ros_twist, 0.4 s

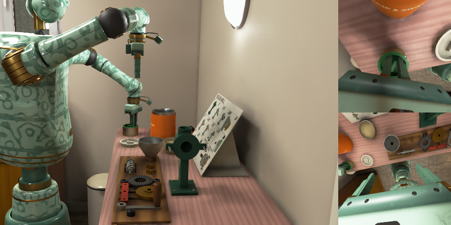R 411 18 377, 0 0 -100, 0 -100 0, 110. L 402 444 53, 0 0 -100, -49 -87 0, 15. Base. Camera 382 -1408 530, 11 97 -21, 99 -11 2

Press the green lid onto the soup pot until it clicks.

right_twist: {linear: {x: 0.000, y: 0.000, z: 0.000}, angular: {x: 0.00, y: 0.00, z: 0.00}}
right_gripper: {position: 0.110}
left_twist: {linear: {x: -0.041, y: 0.026, z: 0.002}, angular: {x: 0.00, y: 0.00, z: -0.14}}
left_gripper: {position: 0.015}
cmd_vel: {linear: {x: 0.000, y: 0.000}, angular: {z: 0.000}}
